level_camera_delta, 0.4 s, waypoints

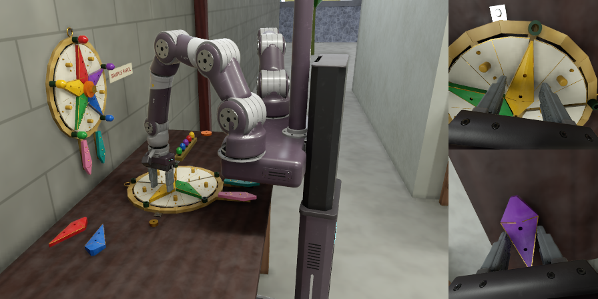R 183 610 1690, 0 100 0, -97 0 26, 47. L -229 594 1145, -1 100 1, -88 -1 48, 58. Base. Camera 642, -1 37 93, 100 2 0

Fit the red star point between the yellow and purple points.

R467436472501497500495 L453452459500499500506 B500500500
